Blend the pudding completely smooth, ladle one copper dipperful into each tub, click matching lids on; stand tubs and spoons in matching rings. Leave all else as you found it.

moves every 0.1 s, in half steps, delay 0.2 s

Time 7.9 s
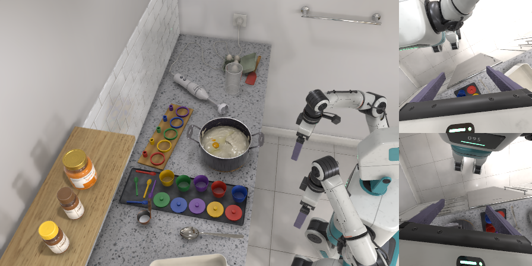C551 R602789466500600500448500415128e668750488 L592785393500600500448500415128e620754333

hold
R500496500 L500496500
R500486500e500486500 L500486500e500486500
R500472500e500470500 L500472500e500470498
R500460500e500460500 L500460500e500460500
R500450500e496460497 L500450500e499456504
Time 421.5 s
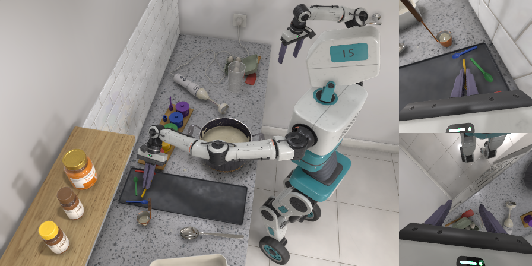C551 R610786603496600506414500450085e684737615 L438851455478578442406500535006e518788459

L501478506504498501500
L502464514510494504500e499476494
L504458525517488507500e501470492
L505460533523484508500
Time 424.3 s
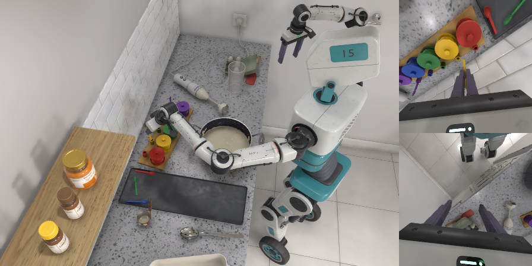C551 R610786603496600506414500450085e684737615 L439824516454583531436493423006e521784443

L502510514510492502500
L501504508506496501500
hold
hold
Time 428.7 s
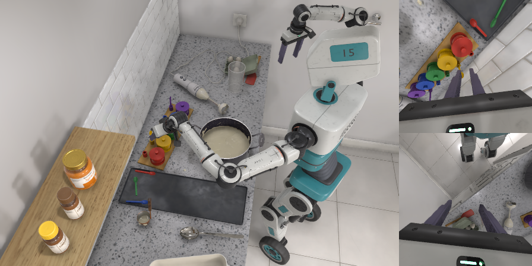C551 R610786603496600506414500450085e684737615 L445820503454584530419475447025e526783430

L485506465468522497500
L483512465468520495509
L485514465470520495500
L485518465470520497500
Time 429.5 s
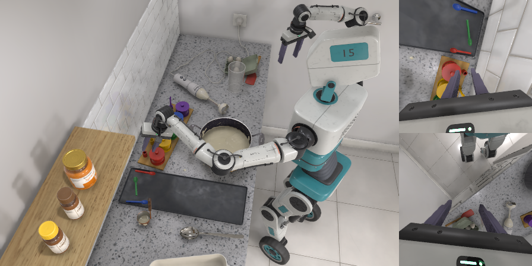C551 R610786603496600506414500450085e684737615 L439826488465594500407465491034e521780443

L490522464468520497500
L490522464468520497500
L490524462468520497500
L492522464468520497500e498496512
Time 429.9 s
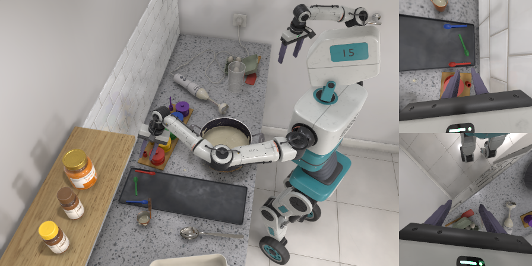C551 R610786603496600506414500450085e684737615 L437830480466593483406468514034e520781448

L492522462468518497500
L492520462470518497500
L496522461468520497500
L497520459468520497500
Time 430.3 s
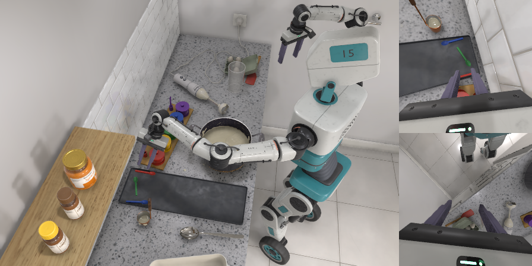C551 R610786603496600506414499450085e684737615 L435835472465588467409476534034e519781450

L499518457468518497500
L501518458468518495500
L500516462470516495500
L500514465474514498500
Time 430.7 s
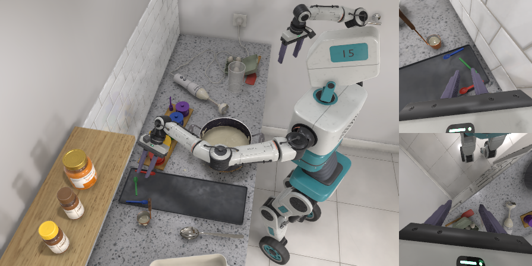C551 R610786603496600506414500450085e684737615 L435839463461579452415490552034e519783448

L500512476480512499500
L500508486488508498500
L499502494
L500500498
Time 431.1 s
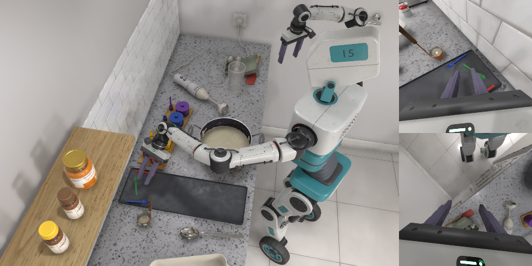C551 R610786603496600506414500450085e684737615 L434842457458571444420499560034e520785446

hold
hold
L486504500
L469512501
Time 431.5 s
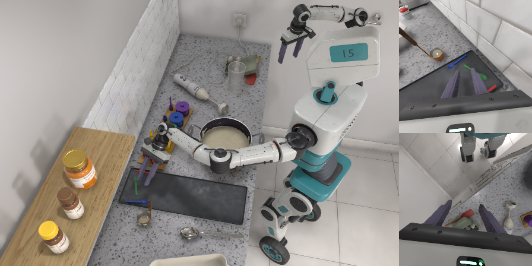C551 R610786603496600506414500450085e684737615 L434842457458571444420500560034e520785446

L457520501
L455526501
L468528499
L486528500
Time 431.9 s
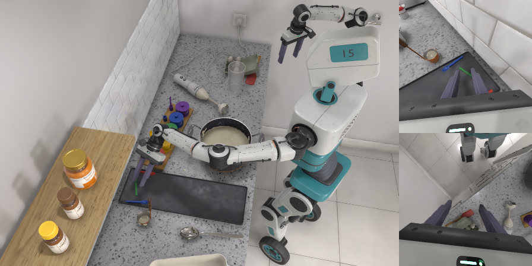C551 R610786603496600506414500450085e684737615 L426846457458572444420500560034e518787456

L496520499
L498514500
hold
L500502500
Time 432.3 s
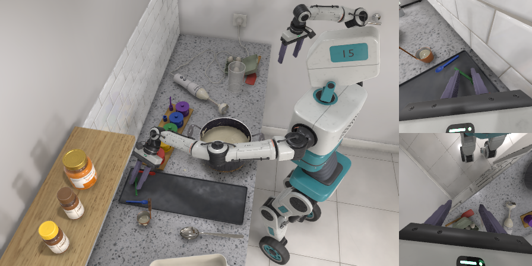C551 R610786603496600506414500450085e684737615 L424851456458571444420500560034e518790459

L500500500500500500466
hold
hold
hold
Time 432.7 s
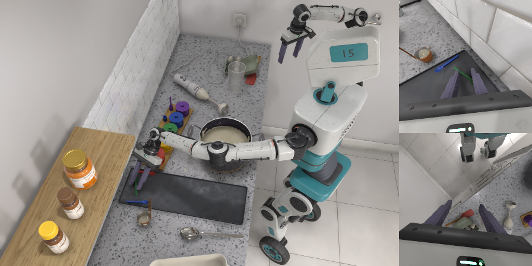C551 R610786603496600506414500450085e684737615 L424851457458571444420500560024e518790459

hold
hold
hold
hold
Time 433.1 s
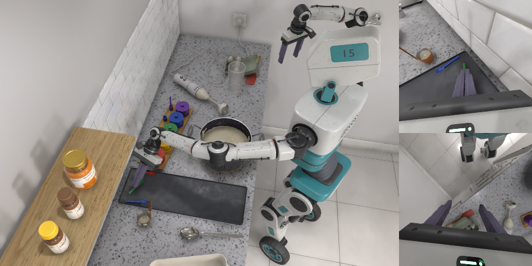C551 R611786603496600506414499450085e684737615 L425850457457571444420499560000e518790459

hold
hold
L498502500500500500500
hold
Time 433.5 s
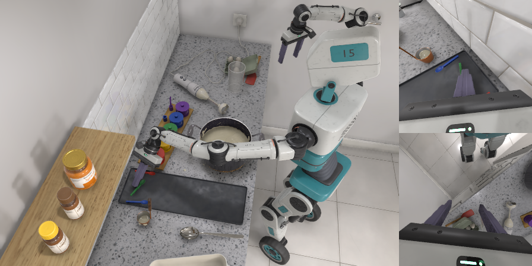C551 R611786603496600506414499450085e684737615 L424850457458571444420500560000e518790460

hold
R500500500
hold
hold
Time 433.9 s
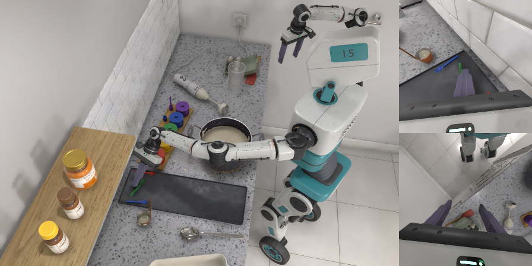C551 R610786603496600506414500450085e684737615 L424850457457571444420500560000e518790460

L500498500
L500492500500500500526
L500482500
L502474500
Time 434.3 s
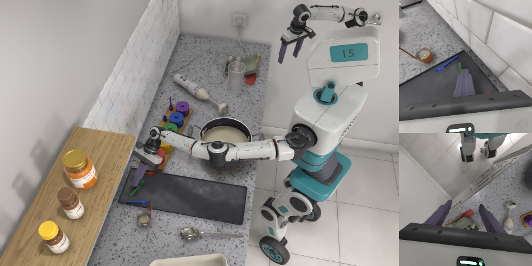C551 R610786603496600506414500450085e684737615 L424849457457571444420500560000e518789459

L502478502
L500486502
hold
L500498500
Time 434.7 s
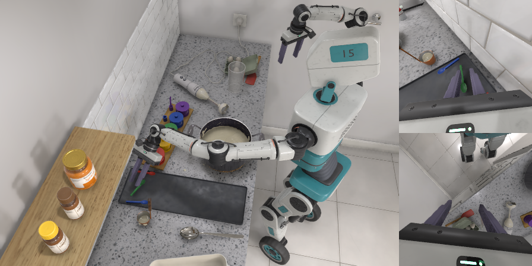C551 R610786603496600506414500450085e684737615 L424845457457571444420500560026e518787458

hold
hold
L507504497500498498490
L515508494
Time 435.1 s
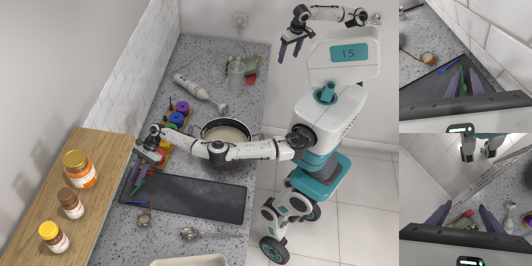C551 R610786603496600506414500450085e684737615 L424844457457571444420500560026e518787458

L517514493502498498500
L515520492
L509524495
L502522498
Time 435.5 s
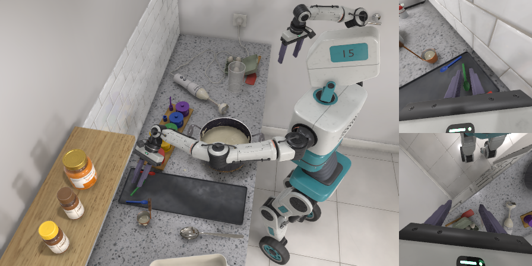C551 R610786603496600506414500450085e684737615 L428847456459572444419500559016e518788454

L498516500
L498510500
L500506500
hold
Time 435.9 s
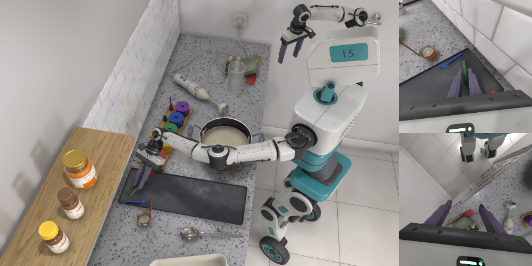C551 R610786603496600506414500450085e684737615 L428851456459572444419500559016e518789455

hold
L500500500500500500484
hold
hold
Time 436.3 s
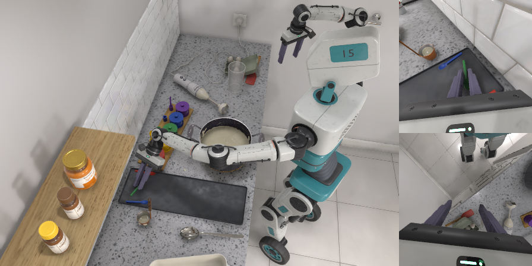C551 R610786603496600506414500450085e684737615 L428851456459572444419500559016e518790455

hold
hold
hold
hold
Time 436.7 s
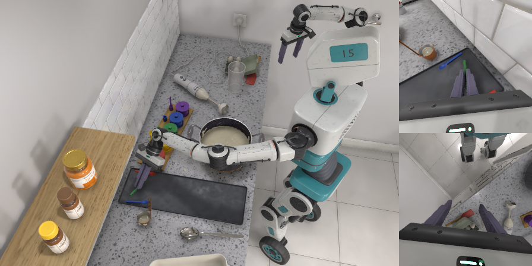C551 R610786603496600506414500450085e684737615 L428851456459572444419500559006e518790455

hold
L502488500502498500500
L507474505504498499500
L518460515511494498500
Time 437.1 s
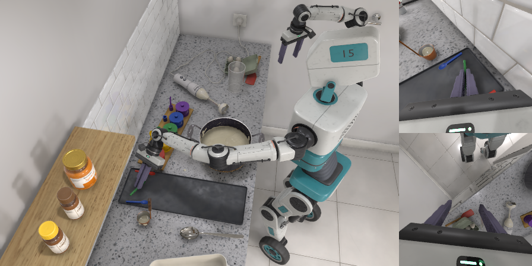C551 R610786603496600506414500450085e684737615 L428850456459572444419500558006e518789454

L529450523518490499500
L540448531525484498500
L546454538529482497500
L543458546531482495500
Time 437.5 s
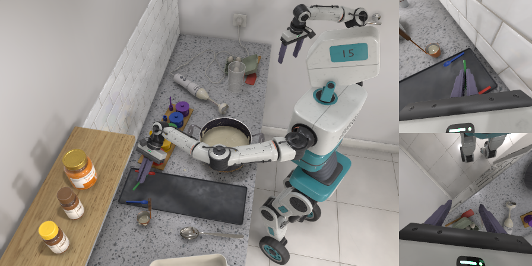C551 R610786603496600506414500450085e684737615 L434840460464579451415493552006e519784449

L541458549531480495500e506474491
L538460555531480495500
L533460560531482497500
L528462563531482497500
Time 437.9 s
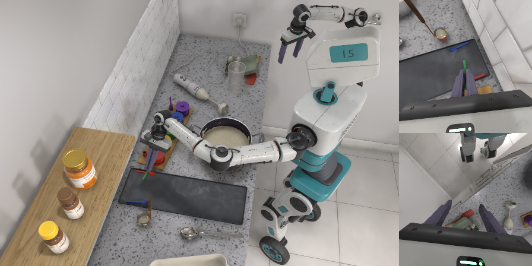C551 R610786603496600506414500450085e684737615 L443831471472590467408485537006e520779447

L526466565531480495500
L523470569531480495500
L517474572531480497500
L512476575531480497500
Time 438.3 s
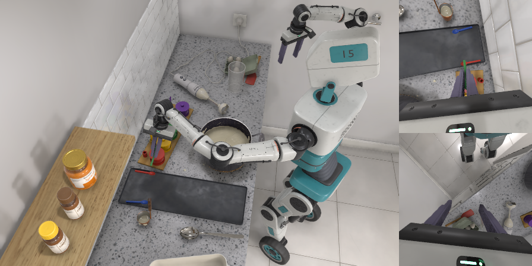C551 R610786603496600506414500450085e684737615 L449823485479597485404481519006e520777449

L510480575531480497500
L510482577531480497500
L506484576529480497500
L502490577529480497500
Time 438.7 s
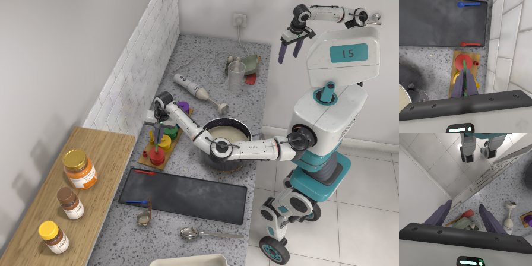C551 R610786603496600506414500450085e684737615 L452819502482598505402482499006e519776453

L497498579531480497500e498502514
L494504576531478497500
L490508573531478497500
L486518571531478499500
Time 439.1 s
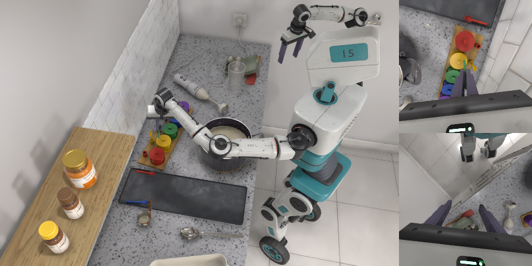C551 R610786603496600506414500450085e684737615 L451818519482596524403487480006e518777458

L485524566529480499500
L482528560529480499500
L481530552527480498500
L486526536520486499500
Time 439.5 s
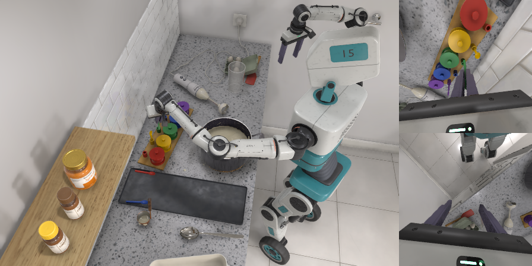C551 R610786603496600506414500450085e684737615 L448822533479589540408495462006e518783460

L491516521512492500500
L494506509
L499502504502498500500
hold
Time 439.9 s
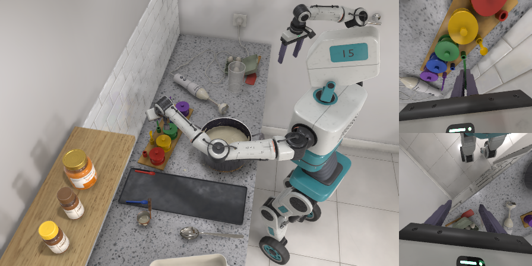C551 R610786603496600506414500450085e684737615 L446826539476585548411500455006e518786459

hold
L500510498
L500518500
L500522502
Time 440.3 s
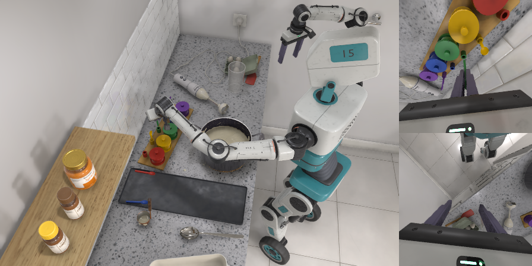C551 R610786603496600506414500450085e684737615 L446827539476584548411500455006e518787459

L500522502
L500518502
L500514502
L499510504504500503500
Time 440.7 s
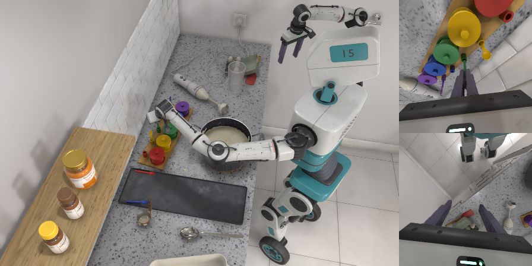C551 R610786603496600506414500450085e684737615 L446832539476584548411500455006e518789459

L499508504510500504500
L501508496515500507500
L504508490521500509500
L504510490522502512500
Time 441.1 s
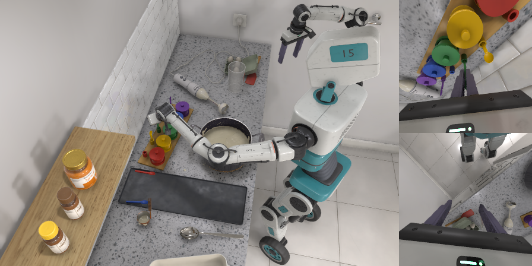C551 R610786603496600506414500450085e684737615 L446834540473580553411500455006e519792454

L504512490521502509500
L503508494e512504465
L502504498504500501500
L500500500
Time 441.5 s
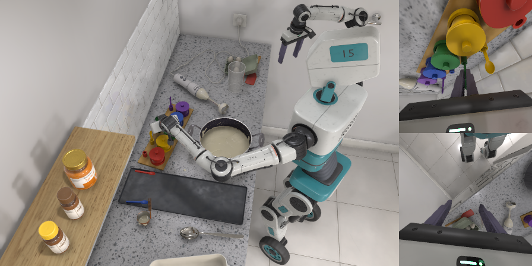C551 R610786603496600506414500450085e684737615 L447836538468570564411501455006e522796442

hold
hold
L500502500500500502500
L500506500502500502519
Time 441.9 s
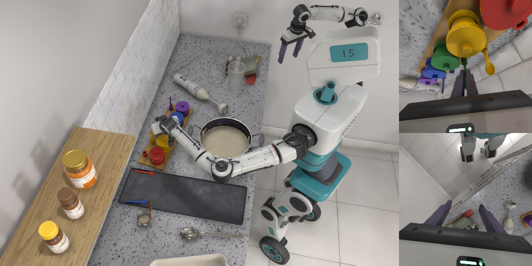C551 R610786603496600506414500450085e684737615 L447836538468570564411501455006e522795442

hold
hold
hold
hold
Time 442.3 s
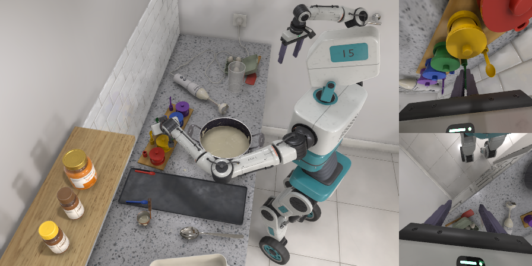C551 R610786603496600506414500450085e684737615 L447837538468570564411500455015e522796442

hold
L502498498
L505490493
L507478485
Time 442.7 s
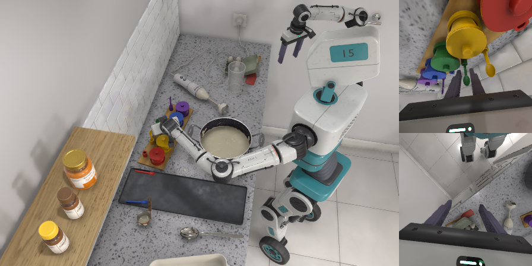C551 R610786603496600506414500450085e684737615 L447836538468570564411500455025e522796442

L513462472496502499500
L519452459492504501500
L521458449485510504500
L517472444479516507500
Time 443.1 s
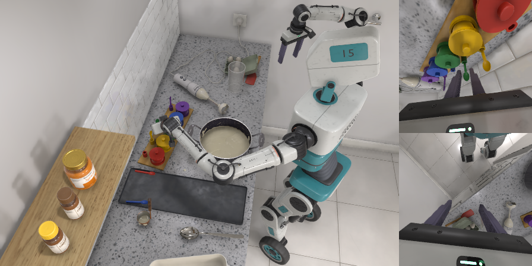C551 R610786603496600506414500450085e684737615 L450829532468571562410498456025e523793437

L516486442472518508500
L514494441470520507500
L510500441468520507500
L508504438468520509500
